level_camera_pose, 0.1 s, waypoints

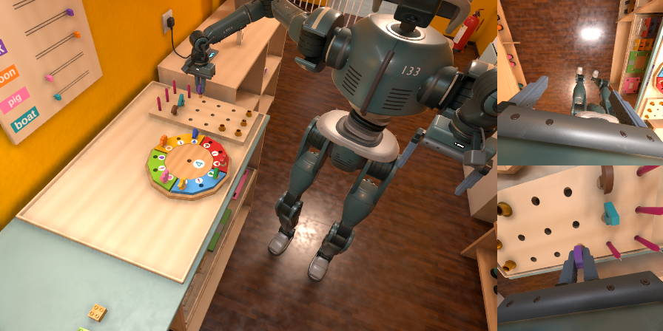R -122 795 1109, 0 100 1, -94 0 33, 11. L 429 473 426, 0 100 0, -83 0 55, 110. Base. Camera 911, 7 75 66, 100 -10 0
R469699527500600501406500533011 L607618356500600500417500555110 B500500500

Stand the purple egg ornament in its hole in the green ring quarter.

R465697516500600500405500532000 B501500500
